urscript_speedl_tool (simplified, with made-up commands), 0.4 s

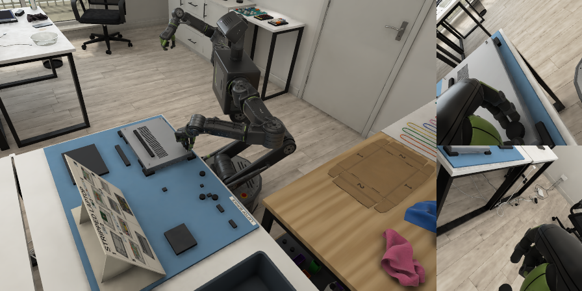R -257 748 1820, 0 100 0, -59 0 -81, 17, tips 17 24 107, 17 70 108, 7 43 74, -10 40 66, -21 39 59. L -77 882 1052, 0 100 0, 56 0 -83, 18, tips 16 -30 124, 24 -63 126, 6 -62 125, -10 -43 56, -22 -42 50. Base. Camera 954, 5 64 77, 100 -7 0

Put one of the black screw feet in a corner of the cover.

right: speedl(in_tool([0.000, 0.000, 0.000, 0.00, 0.00, 0.00]), a=5)
right: rq_move(208)
right: set_thumb([0.000, 0.000, 0.000])
right: set_index([0.000, 0.000, 0.000])
right: set_middle([0.000, 0.000, 0.000])
right: set_ring([0.000, 0.000, 0.000])
right: set_little([0.000, 0.000, 0.000])
left: speedl(in_tool([-0.002, -0.001, 0.004, 0.00, 0.00, 0.00]), a=5)
left: rq_move(246)
left: set_thumb([0.000, 0.000, 0.000])
left: set_index([0.000, 0.000, 0.000])
left: set_middle([0.000, 0.000, 0.000])
left: set_ring([0.000, 0.000, 0.000])
left: set_little([0.000, 0.000, 0.000])
set_base([0.000, 0.000, 0.000])
